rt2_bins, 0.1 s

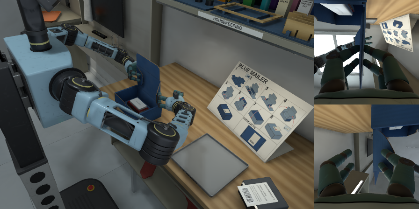R 509 -151 1009, 35 90 -27, -93 36 -2, 64, tips 18 -40 131, 19 40 131, -19 37 131, -19 -40 131. L 517 71 1008, 1 -99 -14, 100 1 -1, 2, tips 18 -2 127, 19 -20 129, -19 -23 129, -19 -4 126. Base. Camera -96 -806 1642, 51 61 -61, 79 -61 4

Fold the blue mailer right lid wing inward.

0 128 138 128 129 127 133 109 128 128 128 128 128 128 128 128 128 128 128 128 128 128 128 128 128 128 255 128 128 128 128 128 128 128 128 128 128 128 128 128 128 128
